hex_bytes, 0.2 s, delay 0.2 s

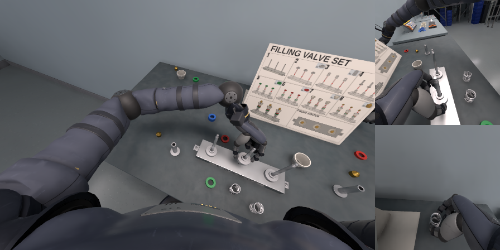R 749 474 354, -33 89 31, 69 0 73, 14, tips 15 26 124, 15 68 125, 6 43 73, -10 40 65, -21 39 59. L 195 423 151, -11 89 -44, -97 -1 23, 24, tips 16 -19 124, 15 -72 125, 6 -45 63, -10 -43 56, -22 -42 51. Base. Camera 503, 0 83 55, 100 0 0

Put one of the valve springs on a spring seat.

84780377383680179BFFF80180D7FD7F87F17FE8018017E28018067E77FF8157F67C7802874800800800E5A7ED88381C7EF776825800800800800800800800800800800800800
